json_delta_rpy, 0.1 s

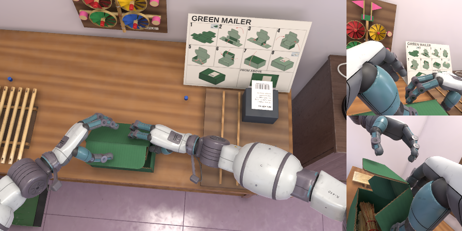R 667 105 965, 12 65 -75, 37 67 64, 73, tips 21 11 153, 30 104 155, 6 105 155. L 640 199 1067, 14 -75 -65, -94 11 -33, 72, tips 22 -12 153, 30 -104 155, 6 -104 155. Base. Camera 372 -8 2100, 32 1 -95, 2 -100 0

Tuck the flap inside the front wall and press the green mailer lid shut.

{"right": {"grip": 0.60}, "left": {"position": {"x": -0.2, "y": -1.5, "z": -9.2}, "rotation": {"roll": 0.0, "pitch": 0.2, "yaw": 0.5}}}
